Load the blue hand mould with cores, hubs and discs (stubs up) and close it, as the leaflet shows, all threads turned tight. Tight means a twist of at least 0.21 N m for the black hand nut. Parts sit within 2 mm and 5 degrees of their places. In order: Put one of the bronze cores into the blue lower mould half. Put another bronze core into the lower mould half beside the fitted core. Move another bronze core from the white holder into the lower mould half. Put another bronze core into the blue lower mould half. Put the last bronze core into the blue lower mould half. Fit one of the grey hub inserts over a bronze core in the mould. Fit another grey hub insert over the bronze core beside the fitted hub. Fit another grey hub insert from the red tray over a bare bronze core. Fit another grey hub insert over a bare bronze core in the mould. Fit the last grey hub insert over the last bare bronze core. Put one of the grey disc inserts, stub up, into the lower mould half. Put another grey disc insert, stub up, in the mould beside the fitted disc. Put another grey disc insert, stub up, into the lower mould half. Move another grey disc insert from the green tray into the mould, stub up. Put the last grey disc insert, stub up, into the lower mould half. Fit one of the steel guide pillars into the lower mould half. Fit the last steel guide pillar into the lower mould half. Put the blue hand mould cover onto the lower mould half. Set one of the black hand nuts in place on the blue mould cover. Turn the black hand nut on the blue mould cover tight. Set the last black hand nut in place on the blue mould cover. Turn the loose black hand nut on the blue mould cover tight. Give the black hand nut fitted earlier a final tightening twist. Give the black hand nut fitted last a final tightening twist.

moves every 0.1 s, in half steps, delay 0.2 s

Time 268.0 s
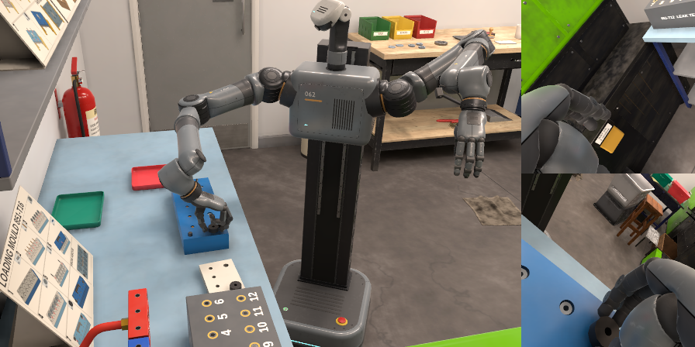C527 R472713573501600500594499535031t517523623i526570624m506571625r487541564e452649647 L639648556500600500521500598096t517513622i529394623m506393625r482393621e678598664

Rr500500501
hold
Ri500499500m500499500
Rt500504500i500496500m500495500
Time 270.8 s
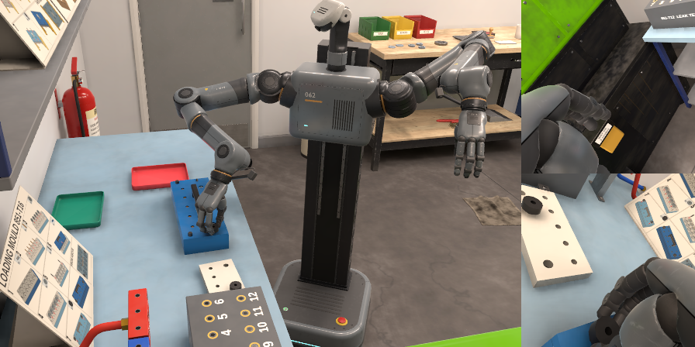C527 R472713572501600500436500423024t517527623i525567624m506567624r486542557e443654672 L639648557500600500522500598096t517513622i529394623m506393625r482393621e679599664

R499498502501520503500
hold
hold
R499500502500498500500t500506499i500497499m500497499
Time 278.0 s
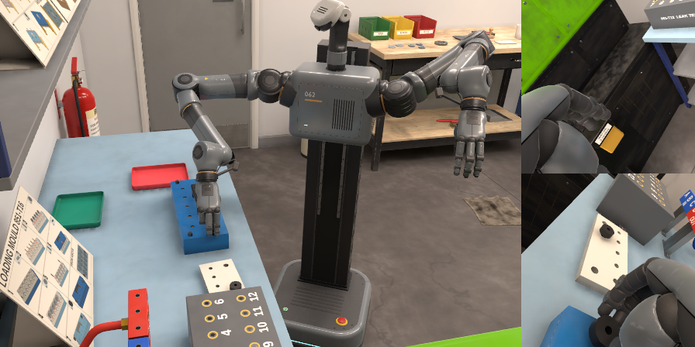C527 R472714573500600500515500401033t516522624i526572625m506571625r487541560e441640679 L639648557500600500522500598096t517513622i529394623m506393625r482393621e679599664

R500500500500432500500r500500503
R502498501502428501500
R502498501502414501500
R502500501500404500500
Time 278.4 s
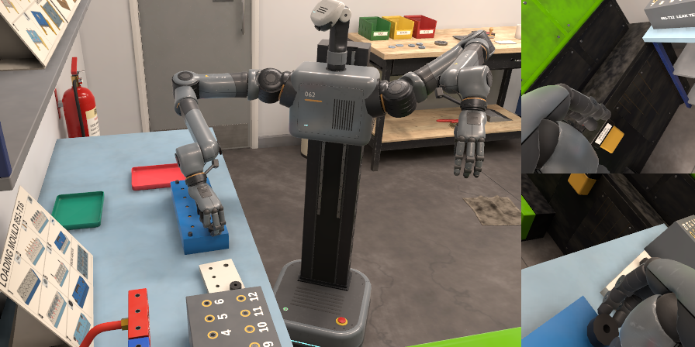C527 R471714573500600500563500422033t516522624i526571625m506571625r487540566e441638674 L639648557500600500522500598096t517513622i529394623m506393625r482393621e679599664

R502500501501400498500
R500502500502400501500
R501500498501398503500
R500500500503408503500e542508418
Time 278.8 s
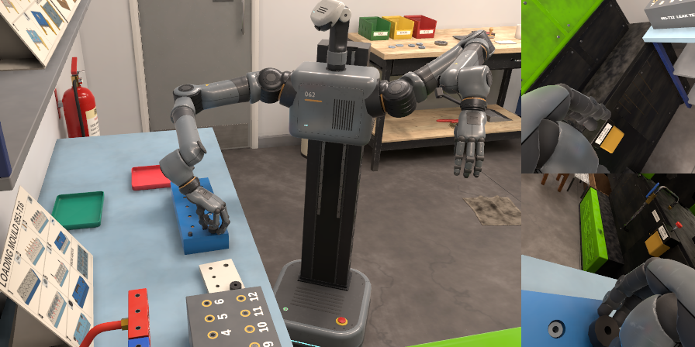C527 R472714573501600499598499480033t516522624i526571625m506571625r487540567e445646661 L639648557500600500522500598096t517513622i529394623m506393625r482393621e679599664

R502500501503446503500
R499500502501482503500
hold
hold
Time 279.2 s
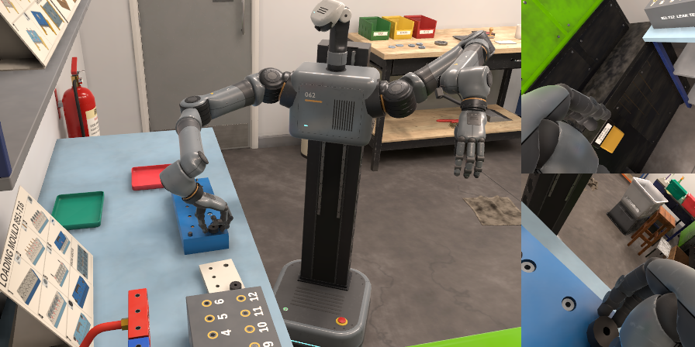C527 R472714572501600500591499540033t516522624i526571625m506571625r487540567e452649645 L639649556500600500521500598096t517513622i529394623m506393625r482393621e679599664

hold
Rt500501500i500498500m500499500
R501500498500504500500t500505500i499493500m500494500
R500500500500506500500
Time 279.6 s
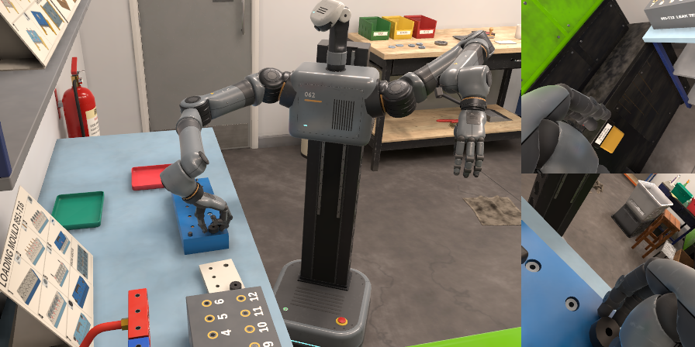C527 R472714573500600500591500542033t516522624i526571625m506571625r487540567e452649645 L639648557500600500522500598096t517513622i529394623m506393625r482393621e679599664

R499500502500506500500t500505500i500498500m500494500
R500500500500506500500t501503499i500496499m500498499
R498500499500512500500t502508498i500494498m500497498r500500498
R498500499500524500500t502510498i499493498m500496498r500500497
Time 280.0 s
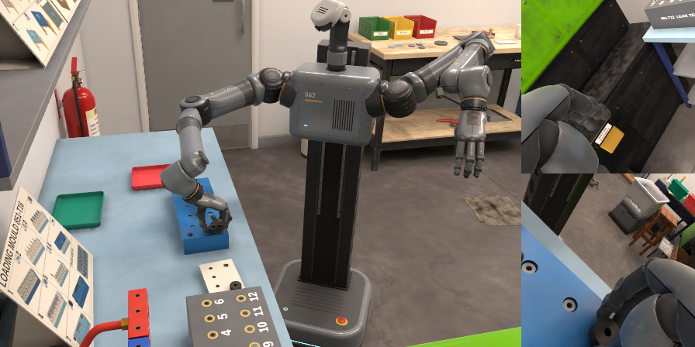C527 R472714573500600500592500539026t516524624i525567626m506567626r487540567e452649646 L639648557500600500522500598096t517513622i529394623m506393625r482393621e679599664

R500500500500554500500t502510498m500495498
R499500502500582500500t502511498i499492498m500494498r500500497
R499500502500596500500t501512497r500500497e463476584
R497500501498598499500t501513497i499491498m500494498
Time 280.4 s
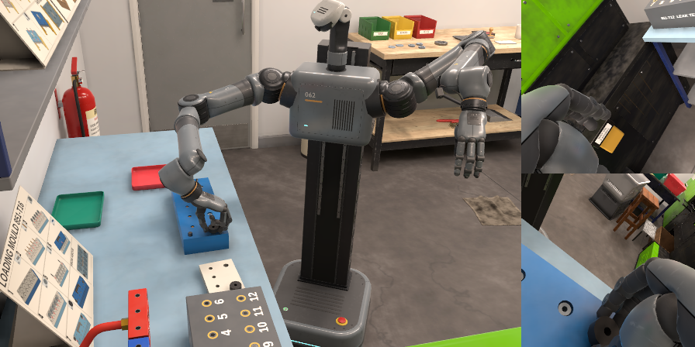C527 R472714573500600500599500517025t517525623i525567625m506566625r487540564e449649651 L639649556500600500521500598096t517513622i529394623m506393625r482393621e679599664

R497500501498598499500r500500497
R497500501498596499500t502512497
R498500499498584499500r500501497e490460550
R498500499498574499500
